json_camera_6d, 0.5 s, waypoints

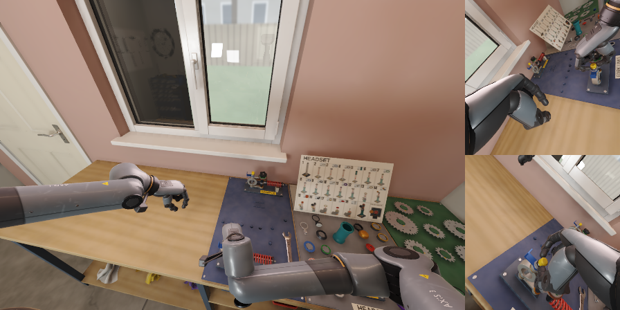R -14 334 578, -1 80 60, -7 -60 80, 9, tips 17 28 107, 25 62 109, 6 44 67, -13 42 60. L -201 192 586, 1 81 58, -78 37 -50, 3, tips 17 -32 123, 25 -60 125, 6 -44 75, -13 -40 66. Base. Camera 728, 0 -81 -58
{"right": {"position": [-0.014, 0.334, 0.578], "rotation": [-0.997, 0.033, -0.068, -0.074, -0.598, 0.798], "gripper": 0.009, "thumb": [0.017, 0.028, 0.107], "index": [0.025, 0.062, 0.109], "middle": [0.006, 0.044, 0.067], "ring": [-0.013, 0.042, 0.060]}, "left": {"position": [-0.201, 0.192, 0.586], "rotation": [0.621, 0.452, -0.641, -0.784, 0.367, -0.501], "gripper": 0.003, "thumb": [0.017, -0.032, 0.123], "index": [0.025, -0.060, 0.125], "middle": [0.006, -0.044, 0.075], "ring": [-0.013, -0.040, 0.066]}, "base": [0.000, 0.000, 0.000]}

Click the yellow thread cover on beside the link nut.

{"right": {"position": [-0.012, 0.323, 0.568], "rotation": [-0.997, 0.035, -0.066, -0.074, -0.591, 0.803], "gripper": 0.010, "thumb": [0.017, 0.027, 0.107], "index": [0.025, 0.064, 0.109], "middle": [0.006, 0.044, 0.074], "ring": [-0.013, 0.041, 0.066]}, "left": {"position": [-0.201, 0.192, 0.586], "rotation": [0.621, 0.452, -0.641, -0.784, 0.367, -0.501], "gripper": 0.004, "thumb": [0.017, -0.033, 0.123], "index": [0.025, -0.060, 0.125], "middle": [0.006, -0.044, 0.075], "ring": [-0.013, -0.040, 0.066]}, "base": [0.000, 0.000, 0.000]}
